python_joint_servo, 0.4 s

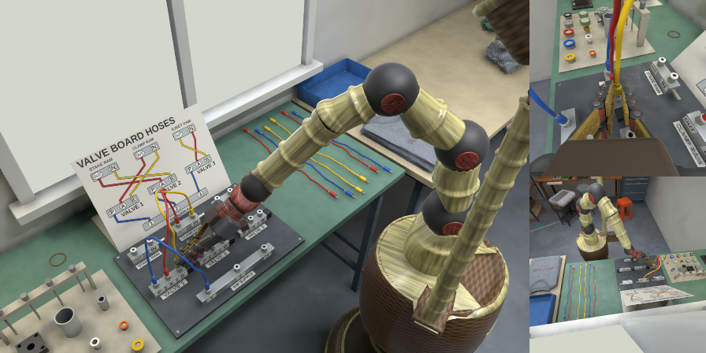R joints -28 8 34 100 114 28 -138, 587 427 88, 41 70 -59, 87 -49 2, 12. Torso joints 70. Base. Camera 23 892 1049, 39 -61 -69, -84 -54 -1
arm.servo_j([-0.483, 0.146, 0.599, 1.745, 1.984, 0.485, -2.405])
arm.gripper.move(0.012)
torso.move(0.070)
base.move(0.000, 0.000, 0.000)

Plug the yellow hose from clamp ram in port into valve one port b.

arm.servo_j([-0.484, 0.153, 0.624, 1.732, 2.011, 0.489, -2.435])
arm.gripper.move(0.000)
